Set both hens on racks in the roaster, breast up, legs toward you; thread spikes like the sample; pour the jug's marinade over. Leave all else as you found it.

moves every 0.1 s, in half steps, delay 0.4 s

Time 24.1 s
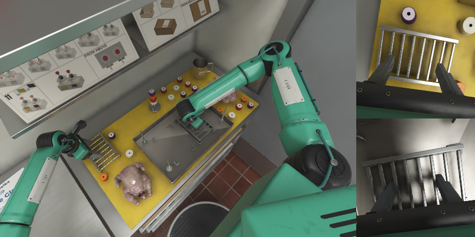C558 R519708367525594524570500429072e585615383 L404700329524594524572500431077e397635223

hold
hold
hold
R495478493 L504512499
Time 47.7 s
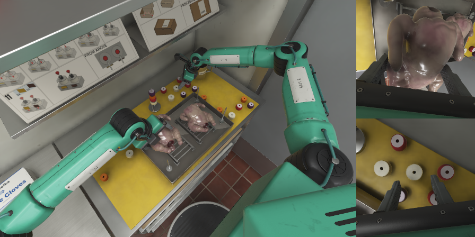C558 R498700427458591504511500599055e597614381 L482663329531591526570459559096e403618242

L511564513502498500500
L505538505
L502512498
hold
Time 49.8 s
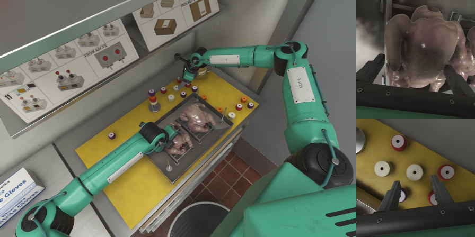C558 R498700427458591504511500599055e597614381 L492698339531591528567459561110e414639253

R479534495 L475440476
R480536498 L464434469501502504493
R482530496 L440452458499500512500
R490524498500500500477 L419480449500500518476e463460448
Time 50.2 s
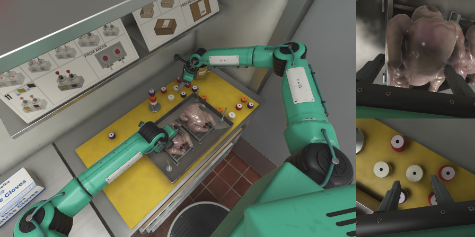C558 R497702427458591504510500599055e596615382 L491695338530591528567459561110e413638253

R494510499 L406498444501500523500
R498502498 L400504442502500525472
L399510440502500527500
L401514440500500527490
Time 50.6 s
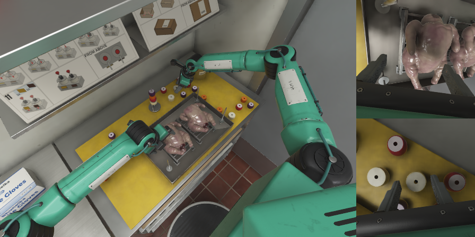C558 R493709427458591504510500599055e591619382 L480685331525593528570463561093e407631246

L401520440501502525500e475482429
L402524443502502525500
L402528443504502526500
L406532444502504525500
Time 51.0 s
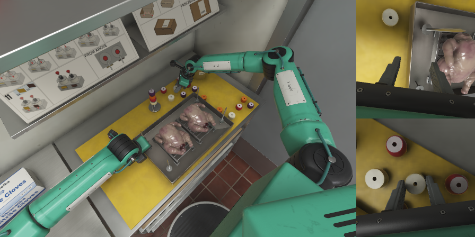C558 R493711427458591504510501599038e589620382 L459686319508595530576475560048e399625232

L406534444503504523500e490502426
L411532449505504524500e493500431
L428526457504504519500
L451518470501502513500
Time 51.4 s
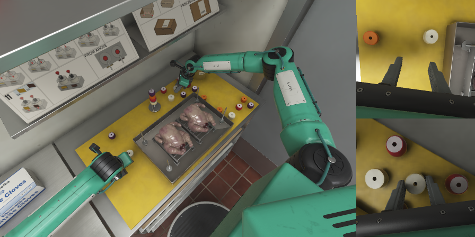C558 R493711427458591504510501599038e589621382 L438692307491594532580488558048e394622215

L475508484501500506500
hold
hold
R500498498
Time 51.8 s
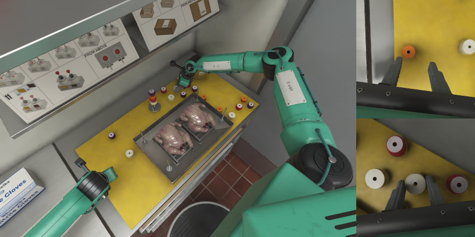C558 R493711427458591504510500599038e589620382 L421698298478591535583499556048e392623200

hold
hold
hold
L502498500
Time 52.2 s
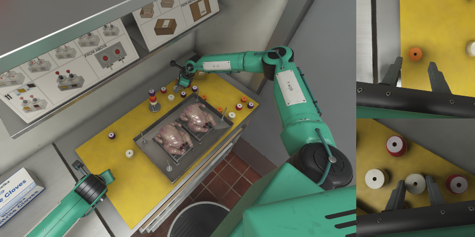C558 R493711427458591504510501599038e589620382 L419699297477591535583500556048e392623198

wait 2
L500500498
hold
R499486494
R498466489
R495448470
R486442437
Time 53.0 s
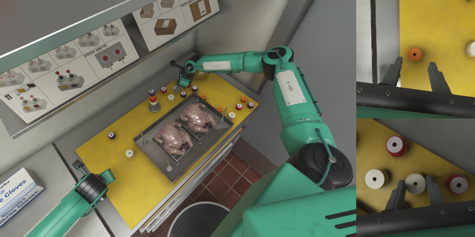C558 R493711427458591504510501599038e589620382 L419699297477591535583500556048e392623198

R480444409
R476450398e504460499
R475456396e500460498
R473458395500500500500e494466499
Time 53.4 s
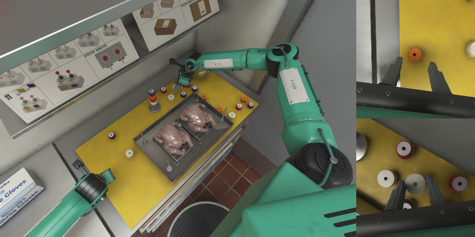C558 R492703423458591504510500599038e591617382 L419699297477591535583500556048e392624198

R473458393e488472499 L500498498
R475456392e480472499
R475456392e478468499
R475458394
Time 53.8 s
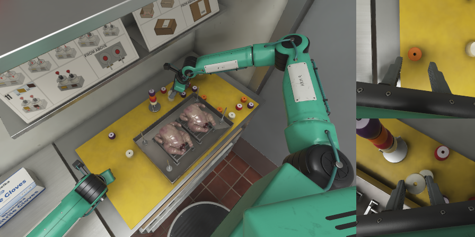C558 R486693402458591505511500599038e594608382 L419699297477591535583500556048e392624198

R475460396
R475458394
R475458394e451472497
R475456392e444466493
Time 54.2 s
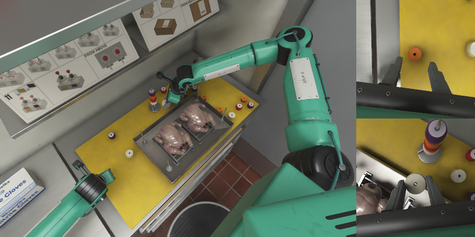C558 R481684379458591505511500599038e592601381 L419699297477591535583500556048e392623198

R475458394
R475458396
R478464409
R483472429
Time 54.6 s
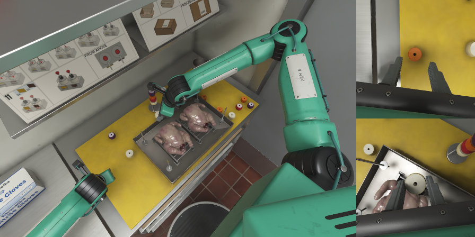C558 R475676357458591505511500599038e584595381 L419699297477591535583500556048e392623198

R492482455e467484492
hold
hold
hold
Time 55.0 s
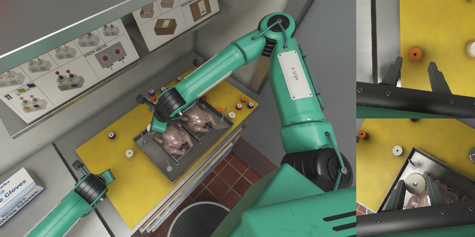C558 R470668337458591505511500599038e571589379 L419699297477591535583500556048e392624198

hold
R500498498
R498498500500502500500
R482500506
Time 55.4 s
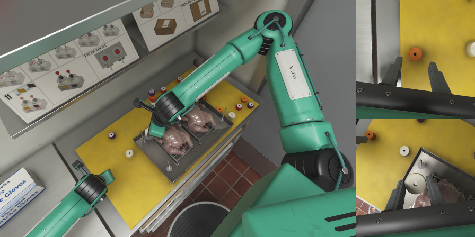C558 R469666333458591504510500599038e567587378 L419699297477591535583500556048e392623198

R466504515
R454510520
R454514522
R472518514e474510496
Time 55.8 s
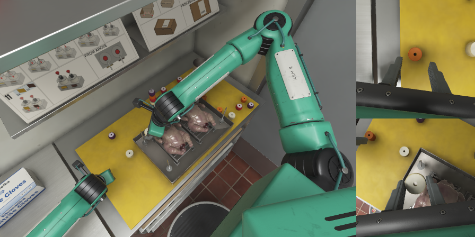C558 R468666333458591504511500599038e567587378 L419699297477591535583500556048e392623198

R493524505
R502530500
R502540498
R502558498
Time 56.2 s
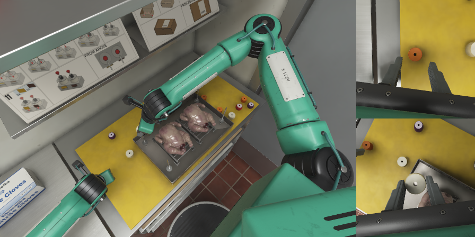C558 R459669338459591504511500599038e561589377 L419699297477591535583500556048e392623198

R502570500
R502576500e479542501
R504574499
R504564499
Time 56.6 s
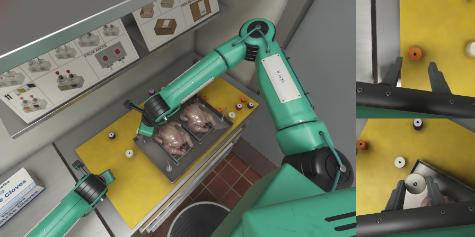C558 R458677338458591504511500599038e558593378 L419699297477591535583500556048e392624198

R502552498502500500511
R502528498
hold
R502498500
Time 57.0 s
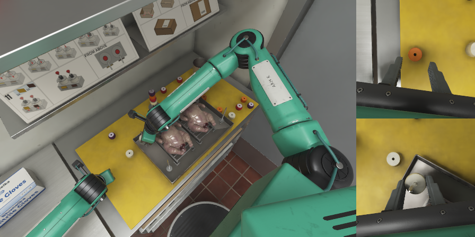C558 R458693338458591504511501599038e555602378 L419699297477591535583500556048e392623198

hold
hold
hold
hold
hold
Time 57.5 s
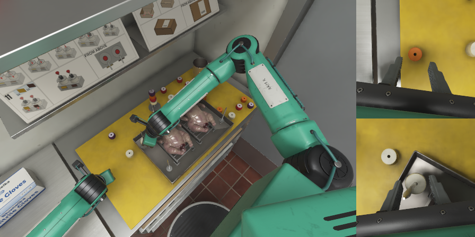C558 R458699338458591505511500599049e553607378 L419699297477591535583500556048e392624198

R504500499
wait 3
R511480498
R520458501e520470502
R531440509e539458507
R539434525500504500500e555458509
